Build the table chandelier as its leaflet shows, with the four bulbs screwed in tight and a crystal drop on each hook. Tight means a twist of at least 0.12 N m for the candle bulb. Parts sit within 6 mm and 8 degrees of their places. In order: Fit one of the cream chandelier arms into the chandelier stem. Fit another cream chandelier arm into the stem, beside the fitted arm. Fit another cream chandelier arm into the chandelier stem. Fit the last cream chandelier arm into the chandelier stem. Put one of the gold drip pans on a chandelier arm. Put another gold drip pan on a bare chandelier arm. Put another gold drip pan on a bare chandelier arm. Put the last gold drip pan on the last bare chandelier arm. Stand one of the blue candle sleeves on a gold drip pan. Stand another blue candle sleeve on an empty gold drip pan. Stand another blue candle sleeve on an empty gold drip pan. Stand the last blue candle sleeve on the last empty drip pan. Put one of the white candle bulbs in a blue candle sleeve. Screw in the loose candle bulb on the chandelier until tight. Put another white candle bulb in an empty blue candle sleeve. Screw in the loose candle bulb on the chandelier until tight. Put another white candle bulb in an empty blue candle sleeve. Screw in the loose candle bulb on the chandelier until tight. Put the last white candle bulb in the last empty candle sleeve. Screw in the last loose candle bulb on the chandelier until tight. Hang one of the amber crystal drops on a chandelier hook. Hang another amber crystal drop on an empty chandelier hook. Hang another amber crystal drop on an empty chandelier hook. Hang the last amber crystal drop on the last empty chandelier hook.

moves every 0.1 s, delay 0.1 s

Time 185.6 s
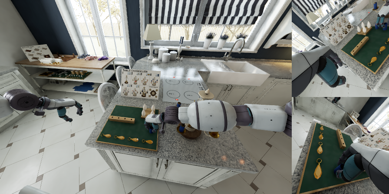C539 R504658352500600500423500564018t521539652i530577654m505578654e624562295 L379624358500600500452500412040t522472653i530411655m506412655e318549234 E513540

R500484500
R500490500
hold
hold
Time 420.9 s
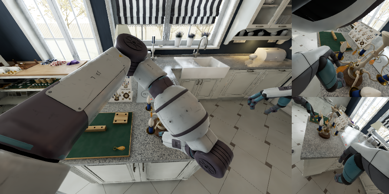C539 R663605349500600500419500559046t521525653i530591654m506592654e658559230 L529627326522570568597481488011t524465633i526421635m509444578e477530349 E513540

L494508509
L496506509
L498505509
L499505508502500499500
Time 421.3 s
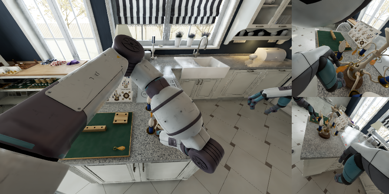C539 R663605349500600500419500559046t521525653i530591654m506592654e659559229 L527630329523570568597481488011t524465633i526421635m509444578e474530350 E513540

L500506508504500498500
L500507506507500498500
L499506505508500498500
hold
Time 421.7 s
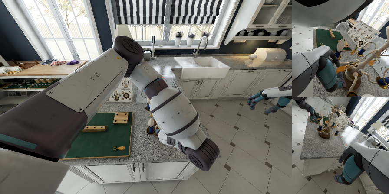C539 R663605349500600500419500559046t521525653i530591654m506592654e659559229 L527632333524565572597479486011t524465633i526421635m509444578e477532349 E513540

L500501501502500499500
L500500500
hold
hold
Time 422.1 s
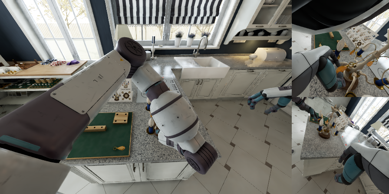C539 R663605349500600500419500559046t521525653i530591654m506592654e659559229 L526632333525562574597478486011t524465633i526421635m509444578e477533349 E513540

hold
Lt500498500
Lt500499500i500501500
Lt500501500i500499500
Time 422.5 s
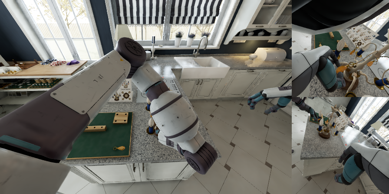C539 R663605349500600500419500559046t521525653i530591654m506592654e658559229 L526632333525562574597478486012t524465633i526421635m509444578e477533349 E513540

hold
Li500499500
Lt500501500i500499500
Lt500503500i499496500m500501504
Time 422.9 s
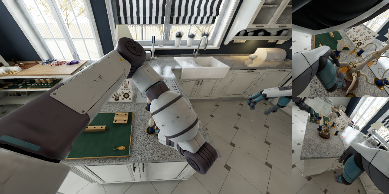C539 R663605349500600500419500559046t521525653i530591654m506592654e659559229 L526632333525562574597478486013t524466633i526420635m509444578e477532349 E513540

Lt500507501i499492500m500500507
Lt500506500m500499508
Lm500500508
Lm500501506
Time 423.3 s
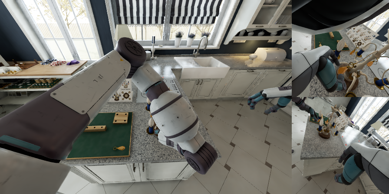C539 R663605349500600500419500559046t521525653i530591654m506592654e658559229 L526632333525562574597478486024t524472633i525412635m509444587e477532349 E513540

Li500499500m500501505
hold
Lm500500502
hold
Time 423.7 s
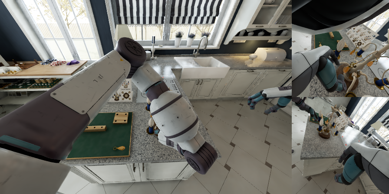C539 R663605349500600500419500559046t521525653i530591654m506592654e658559229 L526632333525562574597478486024t524473633i525411635m509445592e477532349 E513540

hold
hold
hold
hold
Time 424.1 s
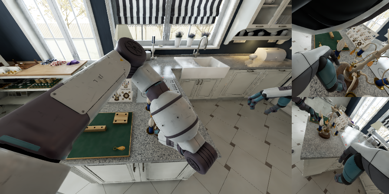C539 R663605349500600500419500559046t521525653i530591654m506592654e658559229 L526632333525562574597478486024t524473633i525411635m509446593e477532349 E513540

Rt500497500i500504501m500497499
Rt500487502i498515503m501481488
Rt500474501i495524501m501469469
Rt500468498i493530497m502468451
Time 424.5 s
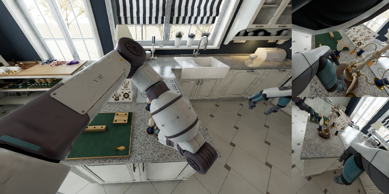C539 R663605349500600500419500559061t521506655i527610657m508566632e658559229 L526632333525562574597478486024t524473633i525411635m509446593e477532349 E513540

Rt500475497i497519497m499483456
Rt500485498i497515497m501493476
Ri497506498m502497491
Rm501500494
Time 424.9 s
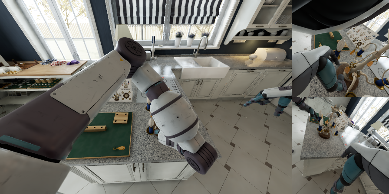C539 R663605349500600500419500559084t521486652i523629653m508554598e658559229 L526632333525562574597478486024t524473633i525411635m509446593e477532349 E513540

hold
hold
hold
hold
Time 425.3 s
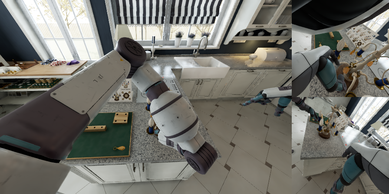C539 R663605349500600500419500559085t521486652i521630652m508555593e658559229 L526632333525562574597478486024t524473633i525411635m509446593e477532349 E513540

hold
hold
hold
hold
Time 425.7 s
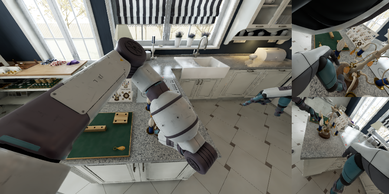C539 R663605349500600500419500559085t521486652i521630652m508555593e658559229 L526632333525562574597478486024t524473633i525411635m509446593e477532349 E513540

hold
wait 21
Re501496500
Re501491498
Re502487499
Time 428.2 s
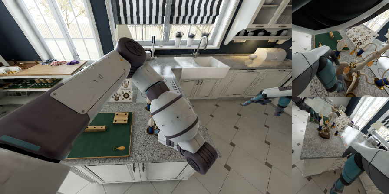C539 R663605348500600500419500559085t521486652i521630652m508555593e659557229 L526632333525562574597478486024t524473633i525411635m509446593e477533349 E513540

Re501486498
Re501486499
R500500500e501485499
Re501486499
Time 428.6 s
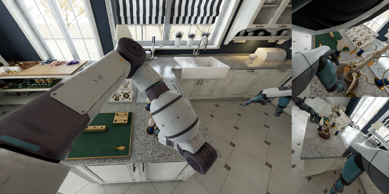C539 R663605349500600500419500559085t521486652i521630652m508555593e659551229 L526632333525562574597478486024t524473633i525411635m509446593e477532349 E513540

Re501487500
Re501486501
Re500486500
Re500487500
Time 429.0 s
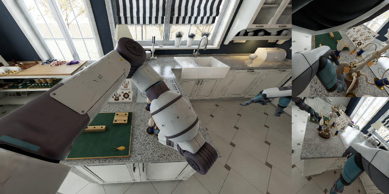C539 R663605348500600500419500559085t521486652i521630652m508555593e659546229 L526632333525562574597478486024t524473633i525411635m509446593e477533349 E513540

R499500500e500486501
Re500487502
Re499485501
Re499486502
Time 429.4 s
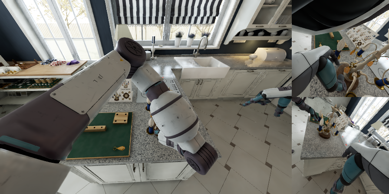C539 R663605348500600500419500559085t521486652i521630652m508555593e659540229 L526632333525562574597478486024t524473633i525411635m509446593e477532349 E513540

Re499486502
Re499487503
R499500501500500501500e498486503
Re498485504
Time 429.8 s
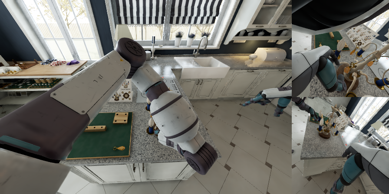C539 R663605348500600500419500559085t521486652i521630652m508555593e659535230 L526632333525562574597478486024t524473633i525411635m509446593e477532349 E513540

Re497483504
Re498486505
hold
hold
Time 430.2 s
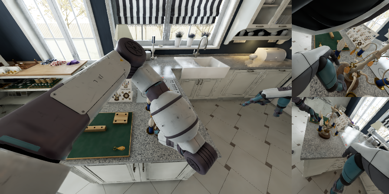C539 R663605349500600500419500559085t521486652i521630652m508555593e658529231 L526632333525562574597478486024t524473633i525411635m509446593e477532349 E513540

hold
hold
hold
hold
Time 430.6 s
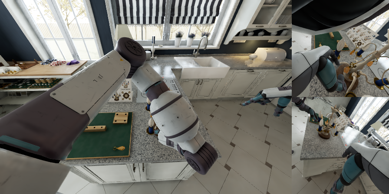C539 R663605348500600500419500559085t521486652i521630652m508555593e658529231 L526632333525562574597478486024t524473633i525411635m509446593e477532349 E513540

hold
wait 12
Rt500501500i500492502 L500498490e501511500
R498500499t500504501i500488502 L500494481e504513500
R488501497t500507501i500487501 L500489483500499501500e504506499
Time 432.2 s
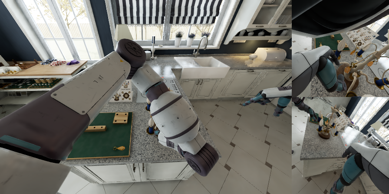C539 R662605348500600500419500559080t521488652i521622654m508555593e658529231 L526631329525563574597478486024t524473633i525411635m509446593e477535349 E513540

R476500495t500509501i500489500e503506488 L501482494500498501500e502490498
R461498493t500511500i500490500e504511482 L501471506499492500500e497470497
R449499491t500511500i500490500 L500461514497486500500e495451494
R438498490t500511500i500489494 L500448520494478499500e482449496
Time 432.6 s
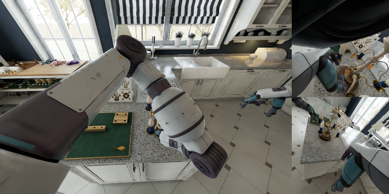C539 R648605346500600499419500559060t521501653i521608654m508555593e659532225 L526621330517564575598479496024t524473633i525411635m509446593e476525348 E513540

R432498489t500510500i501489489 L497440524491471498500e470451497
R429499489t500509498i502490484 L492437525487466495500e455462501
R429497489t501510492i503491487 L488437525485464492500e447471502
R429497489t502512484i502492492 L483445520484466491500e443483504
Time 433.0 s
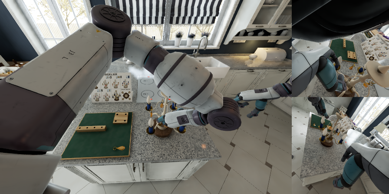C539 R617604342500600499419501559037t522516649i524591637m508555593e659531221 L522594340488577562585476547024t524473633i525411635m509446593e461509348 E513540

R429498488t502510483i501497497 L479456513485470491500e445492504
R429498488t501508488i500498499e500504508 L474468506485474492500e446499504
R430497489i500499500e499503512 L471476501485476492500e444502502
R430498488t500503498e497496518 L466484498484475491500e438509501
